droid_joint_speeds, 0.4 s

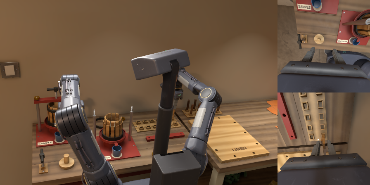R joints 26 43 39 55 -45 91 -84, 581 -350 106, 0 0 -100, 100 -1 0, 24. L joints 6 -7 10 101 -19 88 5, 331 284 212, 0 0 -100, -1 -100 0, 62. Torso joints 430. Base. Camera -809 387 988, 83 -30 -46, -31 -95 7

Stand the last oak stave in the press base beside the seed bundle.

[0.00, 0.00, 0.00, 0.00, 0.00, 0.00, 0.00, 1.00, 0.00, 0.00, 0.00, 0.00, 0.00, 0.00, 0.00, 0.44, 0.000, 0.000, 0.000, 0.000]
